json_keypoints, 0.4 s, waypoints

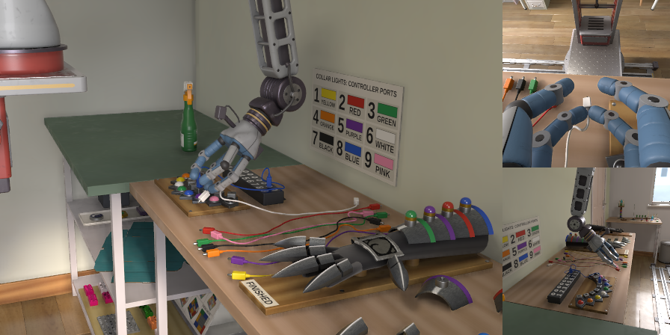R 490 1 87, -72 -8 -69, -9 100 -2, 26, tips 18 -21 147, 18 21 146, -18 10 144, -18 -6 144. Base. Camera 81 -1144 451, 39 88 -26, 92 -40 1
{"arm": {"points": [576.5, 11.2, 169.6, 491.9, -21.8, 87.9, 487.6, 23.9, 86.8], "thumb": [18.4, -20.7, 146.9], "index": [18.4, 21.2, 146.4], "middle": [-18.4, 9.8, 144.4], "ring": [-18.4, -6.2, 143.9]}, "base": [0.0, 0.0, 0.000]}

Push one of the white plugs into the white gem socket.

{"arm": {"points": [554.4, 39.0, 207.5, 487.9, 17.8, 107.2, 491.3, 63.5, 105.8], "thumb": [18.4, -20.8, 146.9], "index": [18.4, 21.3, 146.3], "middle": [-22.4, 4.7, 142.4], "ring": [-18.4, -1.4, 141.9]}, "base": [0.0, -0.2, 0.000]}
